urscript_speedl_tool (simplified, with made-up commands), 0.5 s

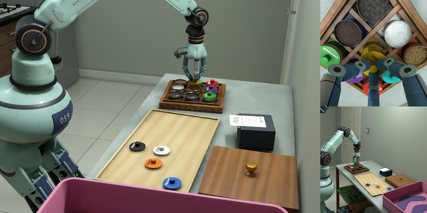R 141 590 1542, 1 100 0, -7 0 100, 10, tips 0 -14 146, 11 6 146, -11 6 146. Base. Camera 1484, 0 42 91, 100 0 0

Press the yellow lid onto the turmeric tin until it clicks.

speedl(in_tool([-0.001, 0.000, 0.045, 0.00, 0.00, 0.00]), a=5)
rq_move(255)
set_thumb([0.000, 0.000, 0.000])
set_index([0.000, 0.000, 0.000])
set_middle([0.000, 0.000, 0.000])
set_base([0.000, 0.000, 0.000])
